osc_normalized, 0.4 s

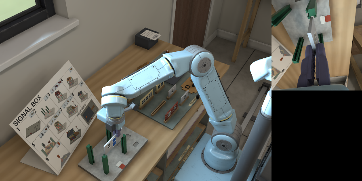R 393 337 192, 0 0 -100, -100 -1 0, 4. Base. Camera -74 863 1062, 43 -60 -68, -82 -58 0

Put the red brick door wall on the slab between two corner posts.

[-0.003, 0.005, -0.038, 0.000, 0.000, 0.000, 1.00, 0.000, 0.000, 0.000]
